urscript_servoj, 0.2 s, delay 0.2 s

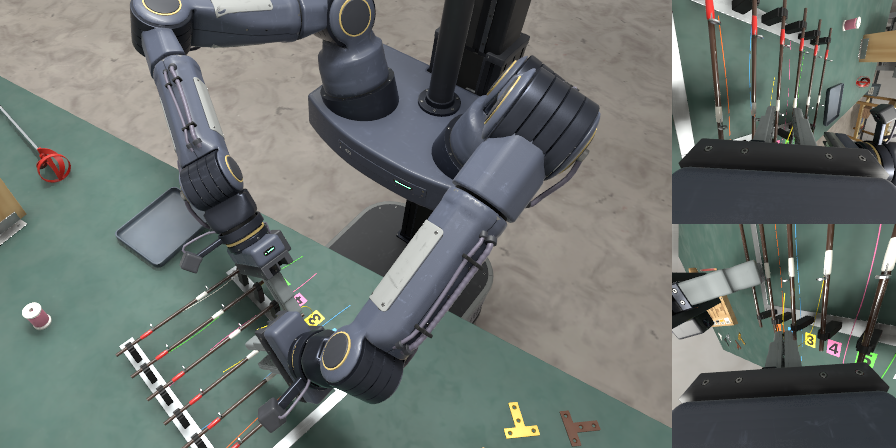R joints 17 72 57 86 -53 39 -126, 531 98 876, 7 69 -72, -9 -72 -69, 1. L joints 5 54 -4 69 33 59 151, 614 120 886, 9 -69 -71, -9 -72 69, 24. Torso joints 487. Camera 788 397 1579, -48 -39 -79, -64 76 1
servoj([0.2927, 1.2581, 0.9985, 1.5008, -0.9182, 0.6787, -2.1955]) # right
rq_move(252) # right
servoj([0.0868, 0.9353, -0.0670, 1.2032, 0.5687, 1.0353, 2.6357]) # left
rq_move(199) # left
set_torso([0.487])

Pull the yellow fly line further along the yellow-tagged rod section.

servoj([0.2797, 1.3696, 1.0790, 1.3135, -0.8091, 0.9263, -2.4030]) # right
rq_move(243) # right
